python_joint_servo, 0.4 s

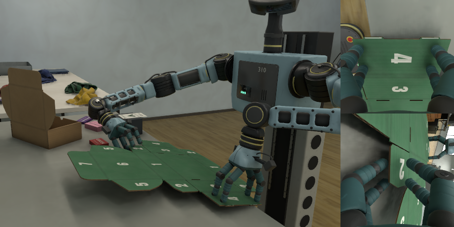R joints 68 34 -76 44 -48 97 72, 513 -172 821, -37 78 -51, -21 46 86, 26, tips 19 -21 131, 19 21 131, -19 21 131, -19 -21 131. L joints 60 76 -75 137 -117 79 62, 380 244 804, 23 0 -97, 97 0 23, 101, tips 19 58 131, 19 -58 131, -19 -58 131, -19 58 131. Torso joints 601. Base. Camera 899 825 1210, -46 -86 -24, -88 47 2
right.servo_j([1.181, 0.588, -1.318, 0.769, -0.831, 1.700, 1.250])
right.gripper.move(0.026)
right.move_thumb(0.019, -0.021, 0.131)
right.move_index(0.019, 0.021, 0.131)
right.move_middle(-0.019, 0.021, 0.131)
right.move_ring(-0.019, -0.021, 0.131)
left.servo_j([1.048, 1.325, -1.306, 2.390, -2.039, 1.380, 1.081])
left.gripper.move(0.101)
left.move_thumb(0.019, 0.058, 0.131)
left.move_index(0.019, -0.058, 0.131)
left.move_middle(-0.019, -0.058, 0.131)
left.move_ring(-0.019, 0.058, 0.131)
torso.move(0.601)
base.move(0.000, 0.000, 0.000)

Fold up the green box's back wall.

right.servo_j([1.182, 0.588, -1.312, 0.846, -0.826, 1.650, 1.312])
right.gripper.move(0.007)
right.move_thumb(0.019, -0.011, 0.132)
right.move_index(0.019, 0.011, 0.131)
right.move_middle(-0.019, 0.013, 0.131)
right.move_ring(-0.019, -0.012, 0.131)
left.servo_j([1.041, 1.328, -1.312, 2.393, -2.059, 1.367, 1.088])
left.gripper.move(0.098)
left.move_thumb(0.018, 0.057, 0.131)
left.move_index(0.019, -0.057, 0.132)
left.move_middle(-0.019, -0.057, 0.132)
